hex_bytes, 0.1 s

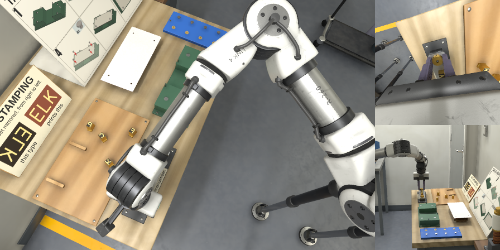R -49 726 104, 0 100 0, -92 0 40, 25. Base. Camera 771, 9 91 40, 99 -10 0

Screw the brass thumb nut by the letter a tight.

800800800800800800A2E800800800
